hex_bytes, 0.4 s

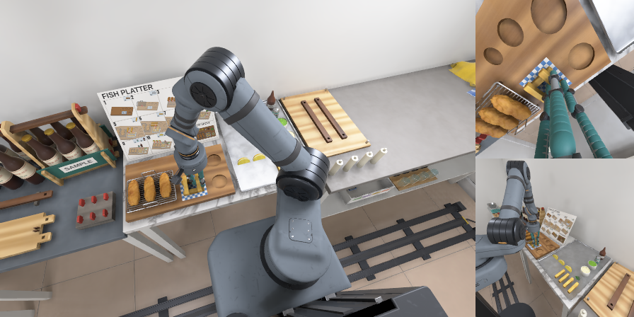R -152 747 384, 0 100 0, 96 0 28, 25. Base. Camera 802, 0 84 55, 100 0 0

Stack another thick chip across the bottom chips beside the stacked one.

800800800800800800BA5800800800
